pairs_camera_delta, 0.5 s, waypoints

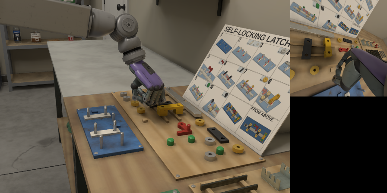R 0 28 854, -23 90 37, 90 34 -27, 0, tips 18 34 103, 19 62 105, 7 33 78, -8 30 71, -17 31 63. Base. Camera 376, 3 -94 -35

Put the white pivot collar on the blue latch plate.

position x=-64 y=-6 z=-9 rotation rx=+6.3 ry=-13.7 rz=-15.1 grip=+1 thumb thumb_x=+0 thumb_y=+2 thumb_z=-1 index index_x=+1 index_y=-4 index_z=-2 middle middle_x=+0 middle_y=+0 middle_z=+0 ring ring_x=+0 ring_y=+0 ring_z=-3 little little_x=+1 little_y=+1 little_z=+0 | base forward=+0 left=+0 turn_left=+0.0
